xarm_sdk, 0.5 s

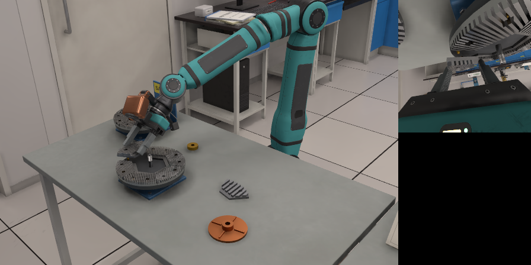R 622 -236 88, 77 -13 -62, 17 99 0, 62. Camera 1467 632 753, -72 -52 -46, -57 82 -4
arm.set_servo_cartesian([622.4, -236.1, 87.9, -179.9, 51.8, 170.5])
arm.set_gripper_position(480)

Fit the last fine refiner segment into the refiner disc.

arm.set_servo_cartesian([622.8, -231.3, 77.6, -179.3, 52.0, 170.9])
arm.set_gripper_position(395)
